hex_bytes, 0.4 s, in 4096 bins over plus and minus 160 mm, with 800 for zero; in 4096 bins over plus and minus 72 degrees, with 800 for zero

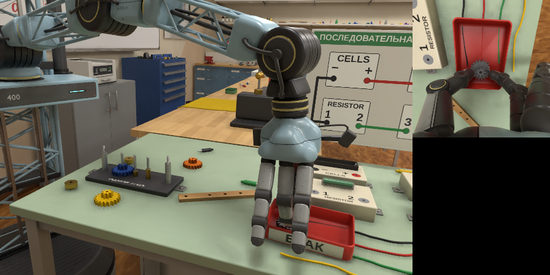R 166 286 500, 11 99 -5, -42 0 -91, 31, tips 0 -28 176, 30 118 163, 0 26 178, -30 118 163. Camera 1148, 1 29 96, 100 -3 0

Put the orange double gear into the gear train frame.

7A57AB6458067C97BAC308008008008008317D98008008008008247DB
